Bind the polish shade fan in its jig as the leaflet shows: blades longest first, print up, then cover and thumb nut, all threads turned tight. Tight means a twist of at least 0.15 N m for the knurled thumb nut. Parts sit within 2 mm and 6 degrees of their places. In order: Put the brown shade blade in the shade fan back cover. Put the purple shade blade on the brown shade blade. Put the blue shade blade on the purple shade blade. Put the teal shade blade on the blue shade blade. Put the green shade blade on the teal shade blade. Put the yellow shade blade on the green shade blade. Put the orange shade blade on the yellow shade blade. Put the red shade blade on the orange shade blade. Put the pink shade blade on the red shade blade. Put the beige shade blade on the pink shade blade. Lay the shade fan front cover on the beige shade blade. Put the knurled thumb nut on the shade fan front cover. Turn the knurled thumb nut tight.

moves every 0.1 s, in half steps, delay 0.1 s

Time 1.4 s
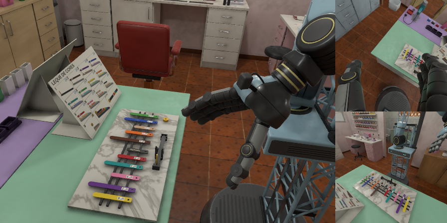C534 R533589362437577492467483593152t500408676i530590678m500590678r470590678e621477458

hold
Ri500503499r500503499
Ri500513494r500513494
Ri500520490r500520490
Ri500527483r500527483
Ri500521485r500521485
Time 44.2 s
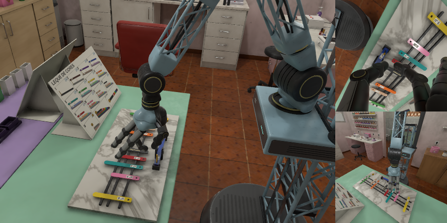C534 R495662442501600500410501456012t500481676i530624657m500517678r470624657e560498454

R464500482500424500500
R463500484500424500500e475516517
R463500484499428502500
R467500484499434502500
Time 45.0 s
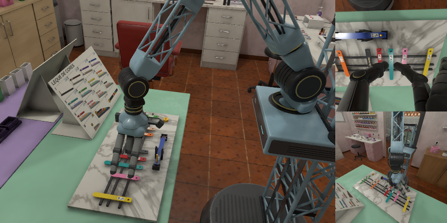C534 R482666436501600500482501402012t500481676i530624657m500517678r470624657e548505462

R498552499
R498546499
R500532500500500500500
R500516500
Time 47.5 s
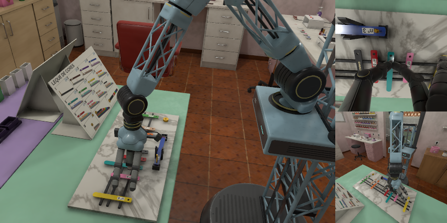C534 R481680436500600500484500401000t500490676i530619662m500509678r470620661e540513460

R502502501i500492506r500492506
Ri500492505r500492505
R502496501i500492505r500492505
R502486501i500492505r500492505
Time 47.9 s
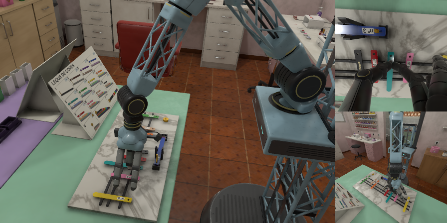C534 R481680436500600500484500401000t500490676i530610669m500509678r470610668e540513461

R502470501500504500500i500492505r500492505
R505450503500508500500i500494503r500492504
R509434505500518500500
R515430509500530500500r500495502
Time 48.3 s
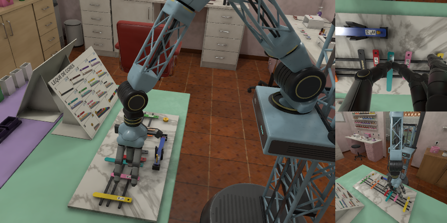C534 R481674436500600500482500402000t500490676i530600674m500509678r470600674e543510461

R521440511500546500500i500497501
R530458516500558500500
R535476519500568500500i500497501r500498501
R537490520500574500500
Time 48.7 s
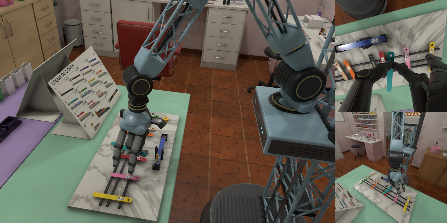C534 R487662439500600500449500414000t500490676i530596676m500509678r470596676e556500460

R537498520499576497500
R537502520499576497500
R538500521500574500500
R538500521500574500500
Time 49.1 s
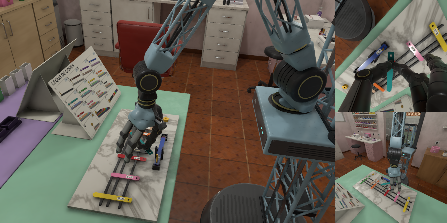C534 R494661443500600500412500453000t500490676i530595676m500509678r470594676e561497456

R537498520500570500500
R531500519500564500500
R527502514501552498500
R520502510501540498500
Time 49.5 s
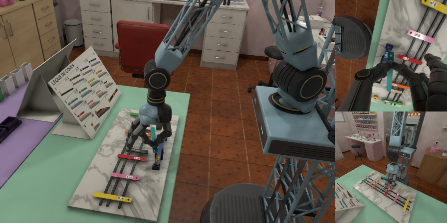C534 R500661447500600500400500494000t500490676i530595676m500509678r470594676e565495453

R512502507500526500500
R507500504500512500500
R503500502500504500500
hold
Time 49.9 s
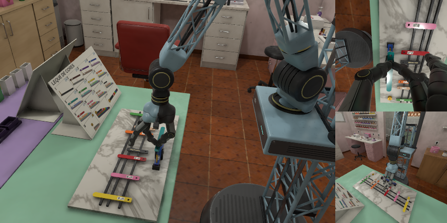C534 R503661448500600500401500515000t500490676i530595676m500509678r470594676e566494452

R500500500
hold
hold
hold
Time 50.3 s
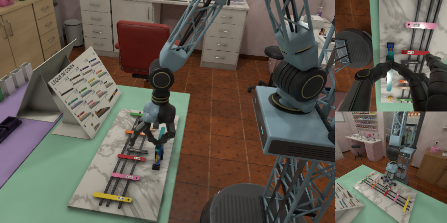C534 R503661448500600500401500515000t500490676i530595676m500509678r470594676e566494452

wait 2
R501506494
R500512488
R501514487
R499512490
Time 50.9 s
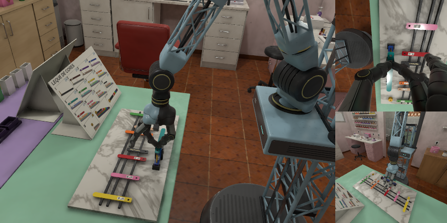C534 R503663447500600500401500515000t500490676i530595676m500509678r470594676e565495450

R500512496
R499512497
R499510497
R499506497
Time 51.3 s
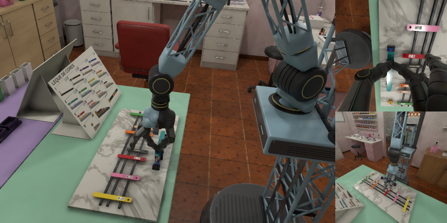C534 R503665446500600500401500515000t500490676i530595676m500509678r470594676e563497450

R500506500e495504492
R500510500
R500516500
R500522500
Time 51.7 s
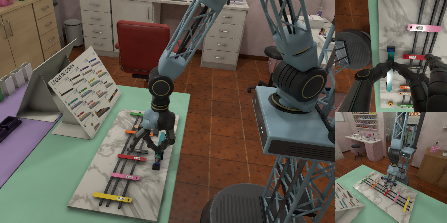C534 R503667446500600500401500515000t500490676i530595676m500509678r470594676e562498448

R502526501
R502530501
R500528500
R499524502r500501500
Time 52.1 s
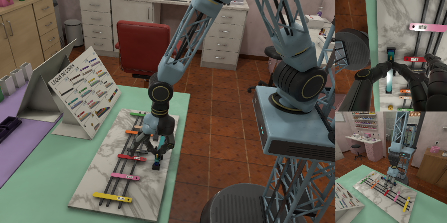C534 R503672446500600500401500515000t500490676i530595676m500509678r470594676e558500448

R499514502t500512494i500508496m500479489r500508496
Rt500500498i500520489m500495496r500517491
R500502500t500492500i500522487m500506500r500522486
Rt500491500i500516489m500508500r500520486
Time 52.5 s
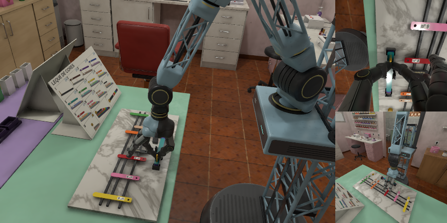C534 R503675446500600500401500515000t500489675i530609669m500509677r470607670e556502448

Ri500512490m500507501r500515489
Rt500494501i500508493
hold
Rt500499500
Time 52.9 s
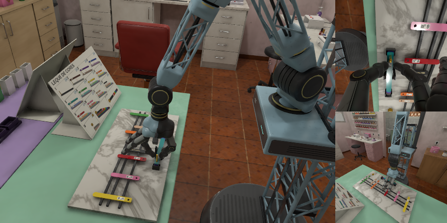C534 R503675446500600500401500515012t500481676i530623658m500516678r470624657e555502448

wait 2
R502488501
R502474501
R500452500
R499440502500498500500
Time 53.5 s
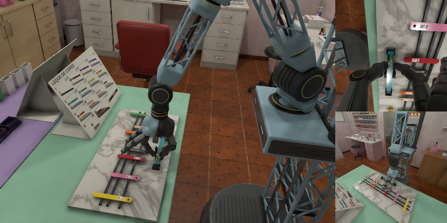C534 R503673446500600500401500515012t500481675i530624657m500516678r470624657e557501448

R499448513500492500500
R498466529500482500500
R493484557500468500500
R490494576501456498500
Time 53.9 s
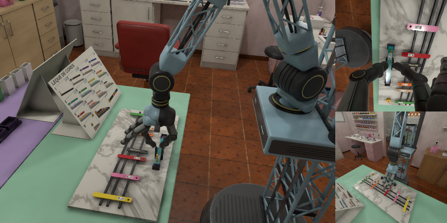C534 R503663450500600500400500507012t500481675i530624657m500516678r470625657e565495454

R487500593501448498500
R487500598500442500500
R487500600500440500500
R488498603500440500500
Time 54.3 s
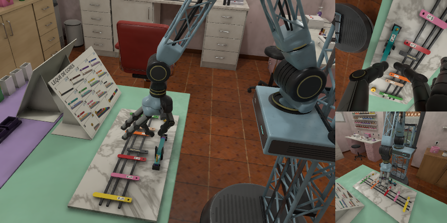C534 R501663465500600500403500474012t500481675i530624657m500516678r470625657e562495465

R488500603500440500500
R488500603502440501500
R488500603502440501500
R486500602502440501500
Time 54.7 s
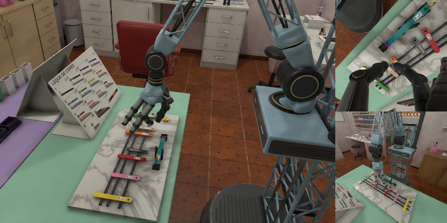C534 R498662486500600500423500436012t500481675i530624657m500516678r470625657e561496481

R487500605501440498500
R488500608501438498500
R488504599502442501500
R491514584502452501500e496520559
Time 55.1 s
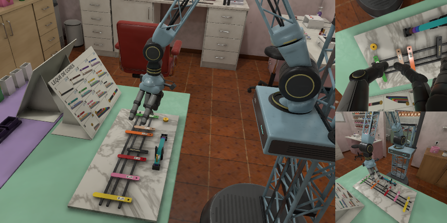C534 R495662507501600500457500410012t500481675i530624657m500516678r470625657e561498498

R492528559502466501500e485524543
R495544535500478500500e474530531
R497552517500490500500e468530520
R499550506
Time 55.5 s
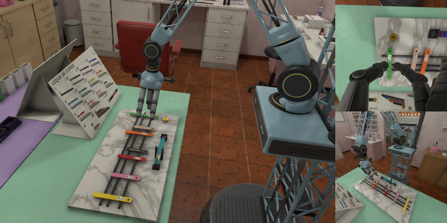C534 R494668520500600500483500401012t500481675i530624657m500516678r470625657e559503508

R500536500502500501500
R501520498
R500508500
R502502501
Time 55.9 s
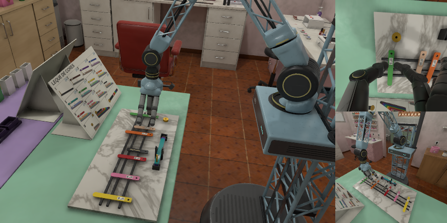C534 R494675521500600500485500401012t500481675i530624657m500516678r470625657e554507510

hold
hold
hold
R500502500
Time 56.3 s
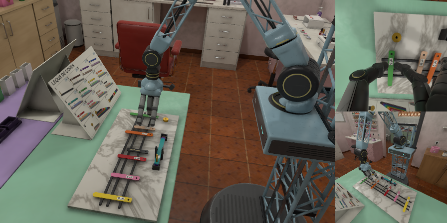C534 R494676521500600500484500401012t500481675i530624657m500516678r470625657e554508510

R499506497
R499512494
R499516494
R499516497
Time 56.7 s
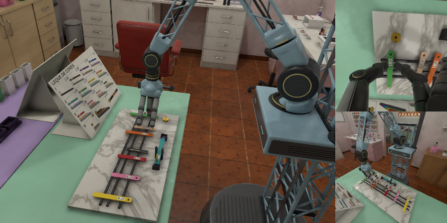C534 R494677520500600500484500401012t500481675i530624657m500516678r470625657e553508510

R500512500
R500510500t500501500m500499500
R500506500t500504500m500495500
R500504500
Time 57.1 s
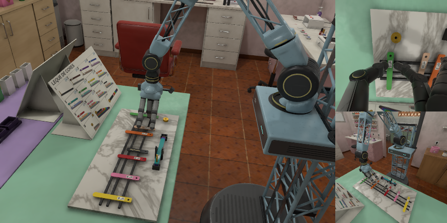C534 R494680520500600500484500401010t500482675i530624657m500515678r470625657e551510510

Rt500504500m500495500
Rt500504500m500495500
Rt500504500m500495500
Rt500504500
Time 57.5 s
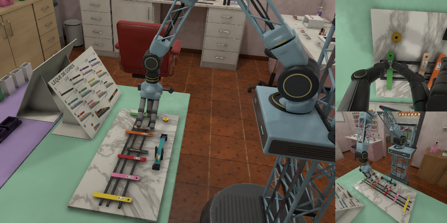C534 R494680520500600501484501401001t500485676i530624657m500510678r470625657e551510510

Rt500505500
hold
Rt500502499m500495498
Rt500509496i500495504m500483492r500495504
Rt500515492i500493506m500473486r500493506
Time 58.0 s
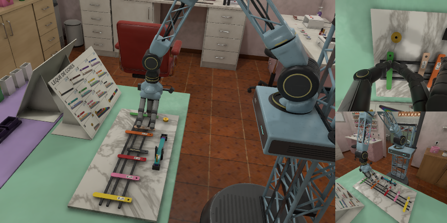C534 R494680520500600500484500401000t500489675i530623658m500508678r470623658e551510510

Rt500518491i500492506m500471484r500493506
Ri500492506r500492506
Ri500492506r500492506
R501502498i500492505r500492506
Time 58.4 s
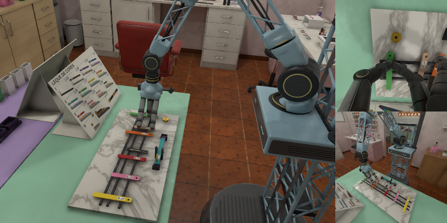C534 R494680520500600500484500401000t500489675i530613666m500507678r470614666e551510510

R501496498i500492505r500492505
R501488498i500492505r500492505
R500470496500502500500i500492505r500494504
R502448489500508500500i500492504r500493504
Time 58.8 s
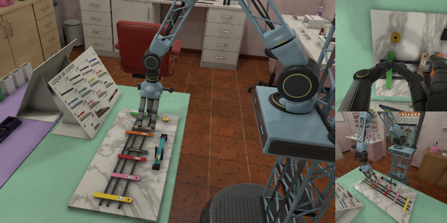C534 R494678520500600500484500401000t500489675i530605671m500507678r470605671e552509510

R503434472500518500500i500491504r500496502
R508430453500530500500
R508440430500544500500r500498500
R512458409498556499500
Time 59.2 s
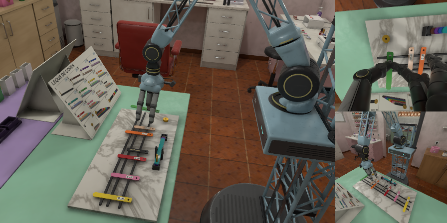C534 R495665513500600501469500405000t500489675i530595675m500507678r470600674e559502503

R513478395498564499500r500496501
R514492394498566499500r500496502
R515496396498564499500
R515500399498562499500
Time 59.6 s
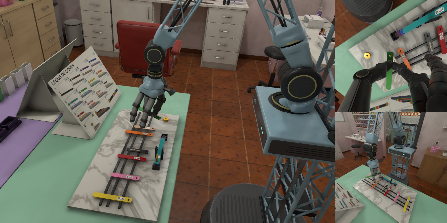C534 R497661493500600500431500428000t500489675i530595676m500507678r470596676e562496487

R514500401498560499500
R514500401498560499500
R513500402500560500500
R513500402500560500500
